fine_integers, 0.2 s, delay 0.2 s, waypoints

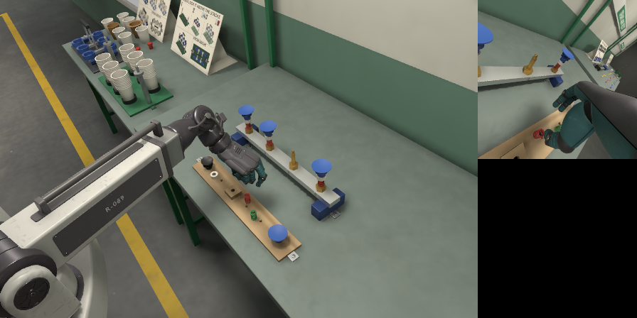R 555 235 108, 0 0 -100, 74 -67 0, 45, tips 15 17 122, 24 77 123, 6 77 123, -9 31 79, -18 32 70. Base. Camera 396 -449 862, 14 71 -69, 94 -32 -13
55493,23489,10797,28732,12695,48,4456,1488,1744,12156,2367,7670,12257,640,7729,12286,-866,3135,7856,-1812,3197,7022,0,0,0

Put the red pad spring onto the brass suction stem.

53954,23442,9597,28499,13342,-29,4449,1484,1716,12159,2369,7651,12256,641,7811,12279,-892,3136,7749,-1777,3194,7097,22,-67,1
